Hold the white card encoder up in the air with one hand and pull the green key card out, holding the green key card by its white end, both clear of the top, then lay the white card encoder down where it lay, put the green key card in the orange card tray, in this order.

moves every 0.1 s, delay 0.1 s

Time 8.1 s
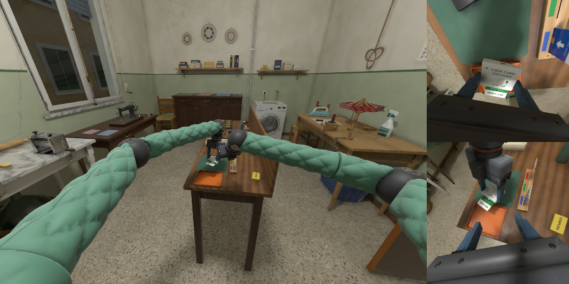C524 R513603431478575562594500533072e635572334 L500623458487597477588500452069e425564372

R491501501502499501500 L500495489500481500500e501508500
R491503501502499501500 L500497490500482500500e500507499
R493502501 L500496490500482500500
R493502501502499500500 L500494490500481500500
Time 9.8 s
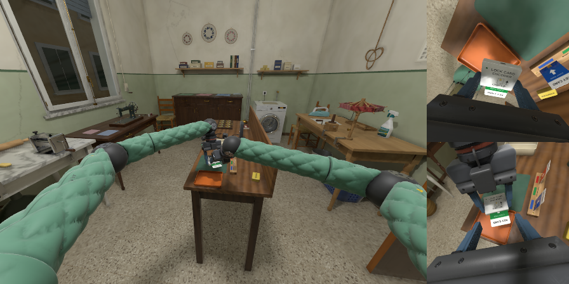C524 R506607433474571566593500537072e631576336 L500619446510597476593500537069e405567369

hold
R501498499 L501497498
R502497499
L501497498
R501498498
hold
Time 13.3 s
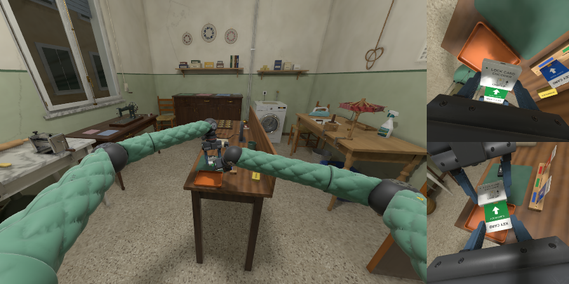C524 R508618430473571565593501538053e633582334 L500619446510597476593500537069e405567369

R508497480
R508495479e510499493
R507494481
R506495485
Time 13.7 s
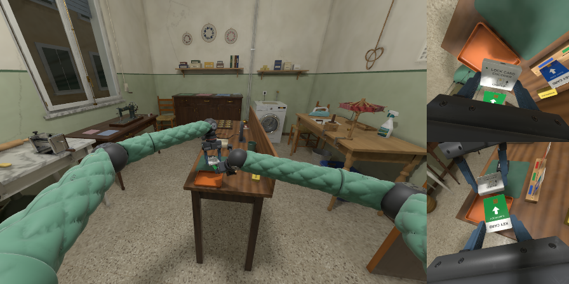C524 R511617421473571566593501538053e639582330 L500619446510597476593500537069e405567369

R503497490
R501498496
R500498499
hold
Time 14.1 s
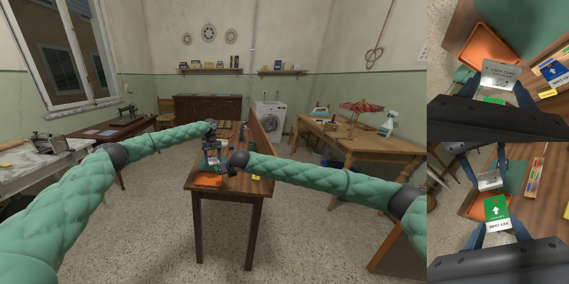C524 R512616419473571565593501538053e641582329 L500619446510597476593500537069e405567369

hold
L500498500500502500500
L500499501500506500500
R500499499500499500500 L500500503500511500500
R499499499500498500500 L500501505500514501500
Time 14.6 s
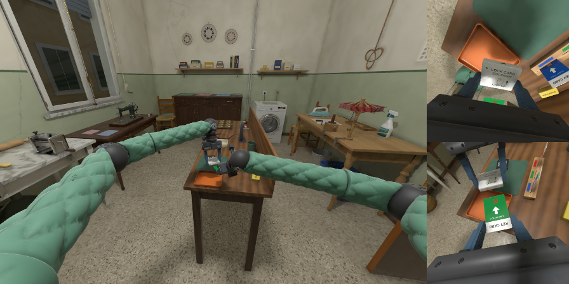C524 R512616419473571565593501538053e641582329 L500619446509597475594500533069e406567369

R499498500500498500500 L500501507500516501500
R499498500500498500500 L501501507500518500500
R499498500500497500500 L500501507501519500500e524500504
R499499500500496499500 L500501507501518500500e526500505
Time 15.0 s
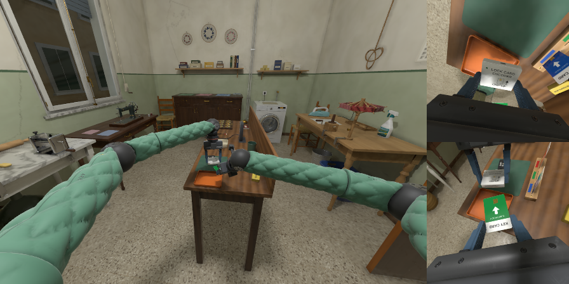C524 R512616419471571564591501540053e641582329 L500620450502596474600500509069e412567370

R498498500500496499500 L500500507500518500500e526499504
R498498500499496500500 L499501507500518500500
R498499500499495500500 L500501507501518500500
R498497501500495500500e497496502 L500501508500519500500
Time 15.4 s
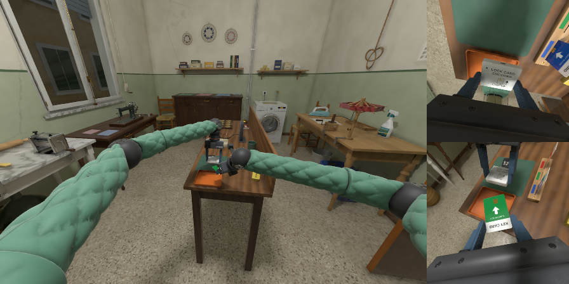C524 R511615419468572562589500546053e641580329 L500621453495597474598500481069e418564372

R498499500499495500500 L500501508500518501500
R498498500499494499500 L500501507501518500500
R498499500500494499500 L499502507501518500500
R497499500500495500500 L499502508500518500500
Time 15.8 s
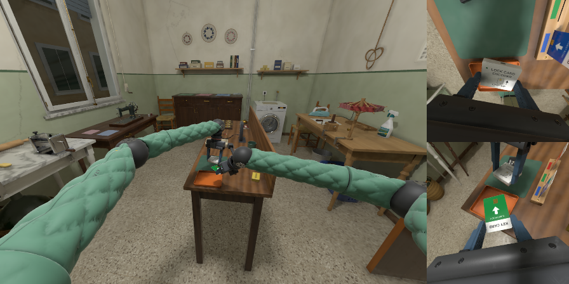C524 R510616420463572558585500553053e642579328 L500623457488597477589500454069e424564372

R497500500499495500500 L500501508500518500500
R497500500499494499500 L500501508500519500500
R497499500499494499500 L500501508501518500500
R497499500500495499500 L500501507501518500500
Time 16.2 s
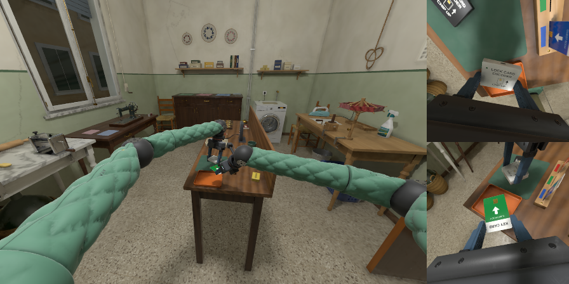C524 R509616420459573554580500560053e642578328 L500624461482597481573500431069e429564373

R498500500500495500500 L500501508500519500500e523501500
R498501500499495500500 L500501508500518500500
R498501500499495499500 L500501509501518500500
R497500500500494499500e494498504 L500504508501518500500
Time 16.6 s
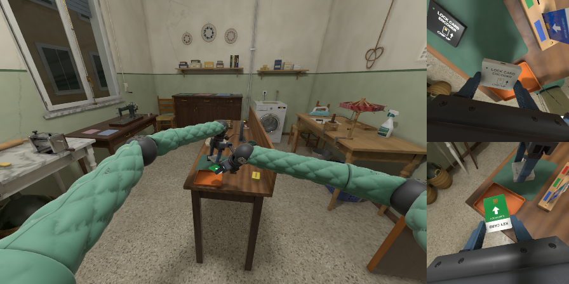C524 R509616421455574550575500566053e642577329 L500624466478597487551500414069e432561373

R497501500500494499500 L500508507500518500500
R497501500500495500500 L501510508500518500500
R497502500499496500500 L500512508500518500500
R498502501499496499500 L500512508500518500500
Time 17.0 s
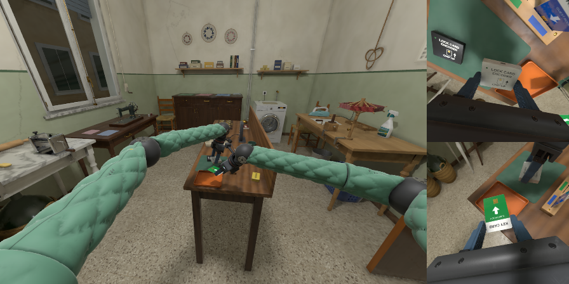C524 R508618421452575546569500572053e641577329 L501629470475597493525500403069e435563373

R498501500500496499500 L500513508501518500500
R498501499500496500500 L500513508501518500500
R498500499500496500500 L500514506500515500500
R498500500500497499500 L500514504500511500500
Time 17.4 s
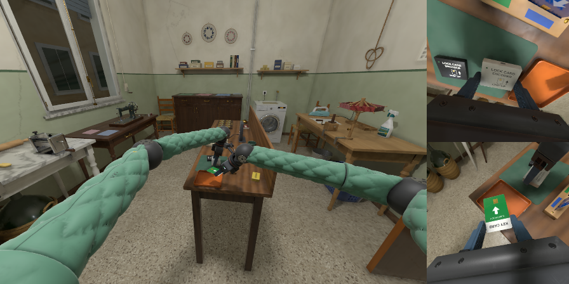C524 R507619422450575543565500576053e641577329 L501635474474596501497500400069e437566373

R498500500500498499500 L500514502501507500500
R498500499 L500511500e517512499
R498499499500499500500 L499507499e518510499
R499499499 L499503499e520508500
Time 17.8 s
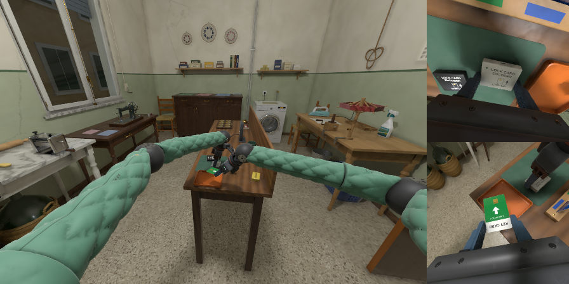C524 R507620422449576541562500578053e640577330 L501642475474596504486500401069e438569373

hold
hold
hold
hold
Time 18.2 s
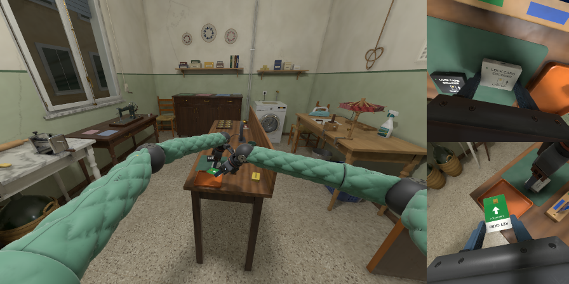C524 R507620422449576540562500579053e640578330 L501644476474596504486500401069e438570373

hold
L499498498
R498498499
hold
R498499499
hold
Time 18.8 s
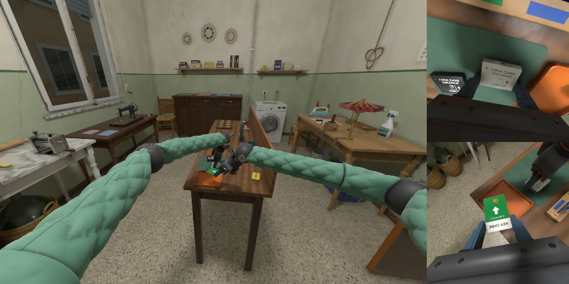C524 R507620422449576540562500579053e640578330 L501644476474596504486500401069e438570373

hold
hold
L499498499500501500512
hold
hold
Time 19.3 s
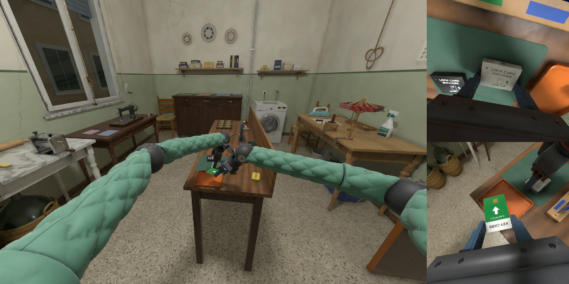C524 R506621422449576540562500579053e640578330 L501644476474596504485500401070e438570373

hold
R498500501 L499497498
R496503506 L499493498
R492509514 L499485498
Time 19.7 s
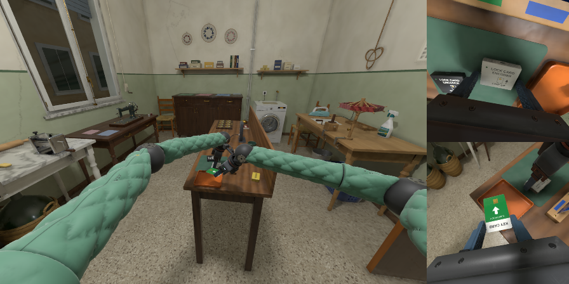C524 R506621423449576540562500579053e640578330 L501643476474596504485500401081e438570373

R487516522 L500475499
R485521526500500500500 L500466499
R485524526e469515517 L501458498
R489524521 L502456498
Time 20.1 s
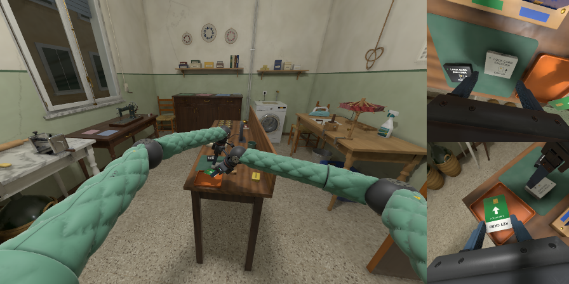C524 R501629433448576539561500579053e632582334 L502632475474596504485500401081e437565373

R494524511e485512506 L503458498e518485500
R498521504e487516504 L502466497e519489500
R499515501 L501475498e518495500
R499510499 L500488499
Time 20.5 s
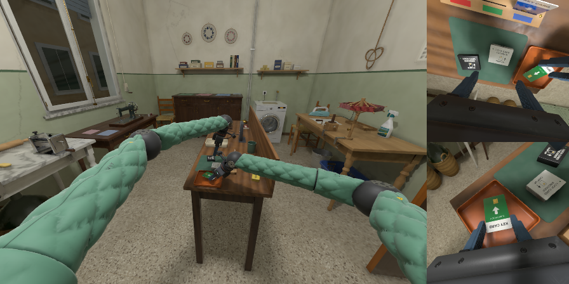C524 R499640438448576540561500579053e626586337 L503616475474596504485501401081e437556373

R499506499 L500494499
hold
R500499499
R500498499
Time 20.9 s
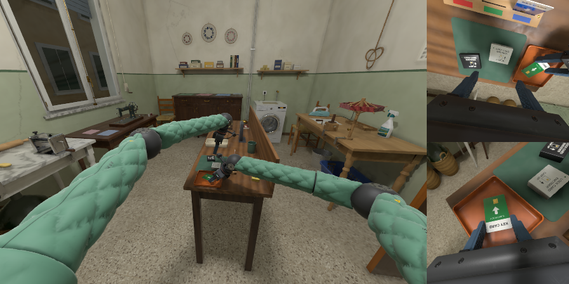C524 R499642438448576540561500579053e625588337 L503614475474596504485500401081e437554373

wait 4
L498498499
hold
hold
hold
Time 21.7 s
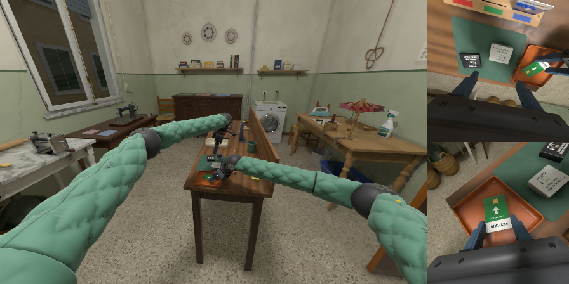C524 R499642438448576540561500579053e626588337 L503614475474596504485500401081e437554373

R500498499500500500511
hold
hold
hold
R499496499
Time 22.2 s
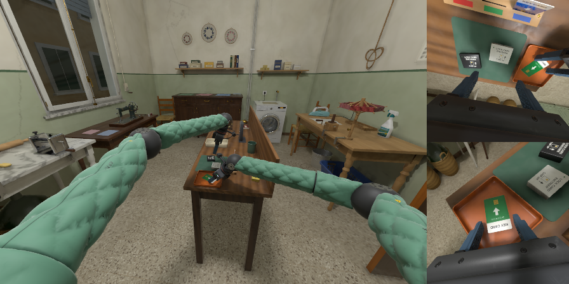C524 R499642438448576540561500579064e626588337 L503614475474596504485500401081e437554373

R499492499
R500483498
R501472497
R502461497
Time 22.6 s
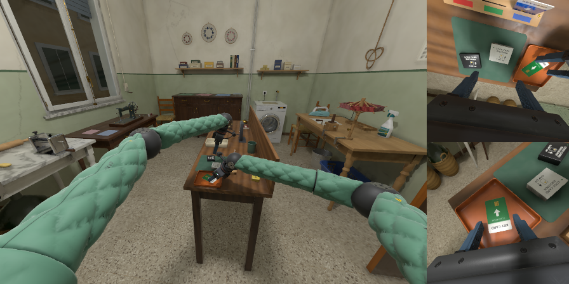C524 R499639438448576540561500579064e626587337 L503614475474596504485500401081e437554373

R503454496e500480504
R504453495e500478504
R505452495
R504463495 L500499498
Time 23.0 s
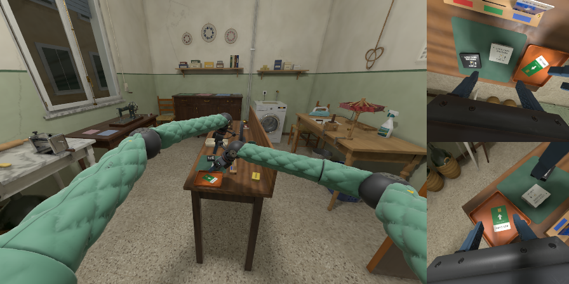C524 R500620437448576540562500579064e629577337 L503614475474596504485500401081e437554373

R503475497
R501485498
R500493498
hold
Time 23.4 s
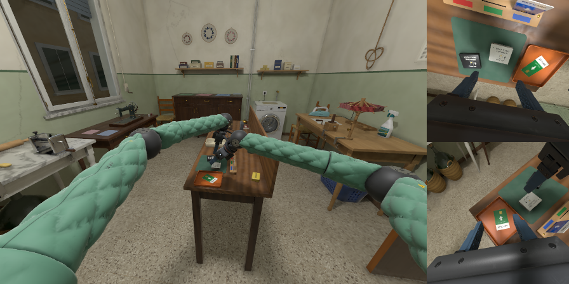C524 R502609436448576540561500579064e631572337 L503614475474596504485500401081e437555373

hold
hold
hold
hold
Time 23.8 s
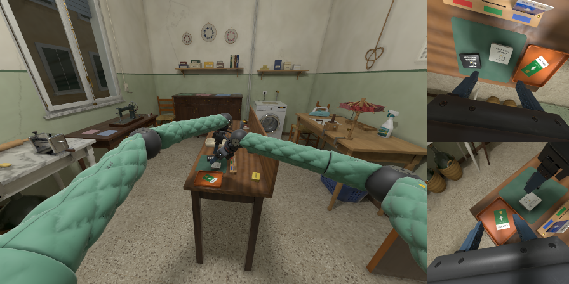C524 R502609436448576540561500579064e631572337 L503614475474596504485500401081e437555373

hold
hold
hold
hold
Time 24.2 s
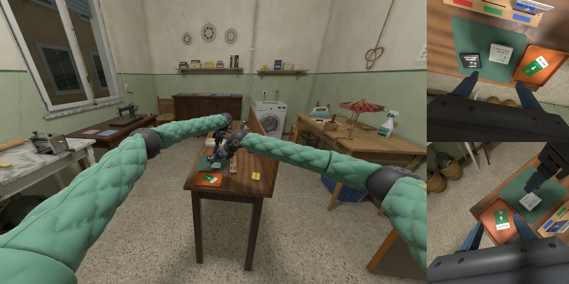C524 R502609436448576540561500579064e631572337 L503614475474596504485500401081e437555373

done
